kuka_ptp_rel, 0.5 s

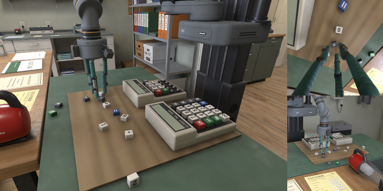R joints 51 -71 61 82 -11 43 31, 572 30 48, 0 1 -100, 39 92 1, 37. Torso joints 880. Camera 663 676 328, -37 -83 -43, -91 41 0

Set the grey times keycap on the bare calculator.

PTP_REL {A1 0.14, A2 -0.18, A3 1.63, A4 -0.09, A5 0.51, A6 -1.77, A7 0.25}
